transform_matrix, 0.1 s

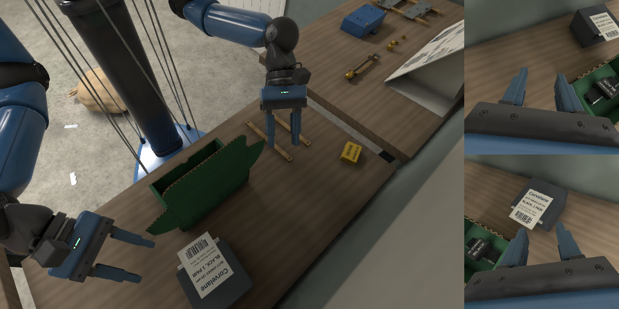R 563 -189 145, 57 51 -64, 66 -75 -1, 46. L 518 188 144, 64 -38 -66, -51 -86 0, 46. Base. Camera 693 -62 586, -42 26 -87, 57 82 -3
right matrix: 0.488 0.657 0.575 0.563 0.420 -0.754 0.505 -0.189 0.765 -0.005 -0.644 0.145; gripper: 0.046
left matrix: 0.566 -0.514 0.645 0.518 -0.342 -0.858 -0.385 0.188 0.751 -0.003 -0.661 0.144; gripper: 0.046
base: 0.000 0.000 0.000

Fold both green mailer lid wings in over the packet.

right matrix: 0.487 0.657 0.575 0.562 0.420 -0.754 0.505 -0.189 0.766 -0.005 -0.643 0.145
left matrix: 0.561 -0.487 0.669 0.522 -0.313 -0.873 -0.373 0.186 0.766 0.000 -0.643 0.145
